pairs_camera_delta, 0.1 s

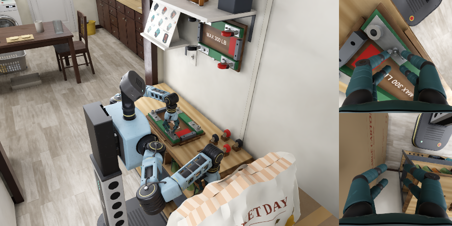R 178 348 1205, 0 82 57, -63 -44 64, 33, tips 19 -25 131, 19 25 131, -19 25 131, -19 -25 131. L 10 99 1718, -1 83 56, -98 -12 16, 22, tips 20 19 131, 19 -19 132, -19 -18 131, -19 17 131. Base. Camera 1129, 1 -82 -57

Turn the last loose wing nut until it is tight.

R: position x=+0 y=+0 z=+0 thumb thumb_x=+0 thumb_y=-1 thumb_z=+0 index index_x=+0 index_y=+0 index_z=+0 middle middle_x=+0 middle_y=+0 middle_z=+0 ring ring_x=+0 ring_y=+0 ring_z=+0 | L: position x=+1 y=+1 z=-1 rotation rx=+0.0 ry=+3.7 rz=+2.6 grip=-15 thumb thumb_x=-1 thumb_y=-2 thumb_z=-1 index index_x=+0 index_y=+2 index_z=+0 middle middle_x=+0 middle_y=+0 middle_z=+0 ring ring_x=+0 ring_y=+0 ring_z=+0 | base forward=+0 left=+0 turn_left=+0.0
